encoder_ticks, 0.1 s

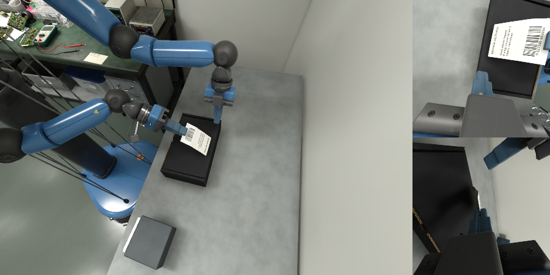R joints -45 7 91 -44 -54 -38, 555 87 165, 86 7 -50, 50 5 87, 0. L joints 5 36 61 22 -97 -87, 649 181 152, 3 -37 -93, -100 -9 0, 0. Torso joints 781. Base. Camera 758 -194 733, -19 44 -88, 94 33 -4
1531,2129,3082,1550,1429,1616,0,2103,2460,2746,2297,944,1061,0,781,0,0,2048

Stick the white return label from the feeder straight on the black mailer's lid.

1527,2125,3076,1543,1434,1628,0,2087,2453,2757,2278,946,1075,1,781,0,0,2048
